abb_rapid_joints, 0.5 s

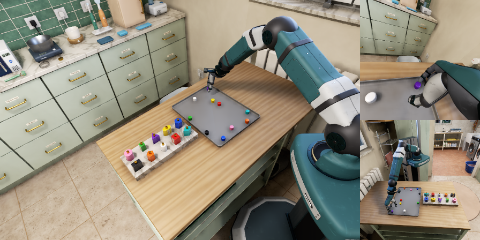R joints 65 58 78 8 30, 383 -641 803, 29 11 -95, 3 -99 -10, 27, tips 15 17 125, 15 76 125, 6 44 74. Torso joints 620. Base. Camera 438 335 1550, 9 -69 -72, -100 -4 -9
MoveAbsJ [64.9,58.4,78.0,7.7,29.6], vmax, fine, tool0;
g_MoveTo 27.4;
Set_thumb [15.2,17.3,124.7];
Set_index [15.3,75.6,125.2];
Set_middle [6.2,43.6,74.3];
Set_torso [619.9];
Set_base [0.0,0.0,0.0];

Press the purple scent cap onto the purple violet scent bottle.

MoveAbsJ [65.6,59.5,78.2,0.4,27.9], vmax, fine, tool0;
g_MoveTo 27.2;
Set_thumb [15.3,17.3,124.7];
Set_index [15.2,75.4,125.2];
Set_middle [6.2,43.7,74.4];
Set_base [0.1,0.0,0.0];
